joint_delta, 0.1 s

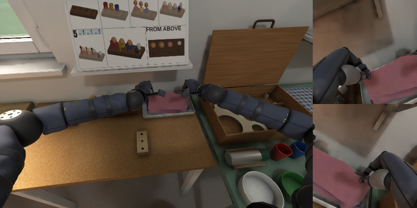R joints 49 59 -61 107 -158 45 -112, 625 -265 139, 37 15 -91, 93 -5 37, 0, tips 15 45 125, 16 57 127, 7 45 63, -10 43 56, -22 41 51. L joints 77 13 -96 84 16 -50 99, 647 -104 143, 32 -36 -88, -92 10 -38, 0, tips 16 -44 125, 17 -57 127, 6 -45 63, -10 -43 56, -22 -42 51. Torso joints 665. Base. Head -12 46. Camera 129 -17 617, 68 -14 -72, -21 -98 0

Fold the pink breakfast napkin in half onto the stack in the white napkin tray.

Rt503525490i505475489m500499500r500499500l500500500 L500500500501499499500501t502474489i503526488m500500500r500500500l500500500
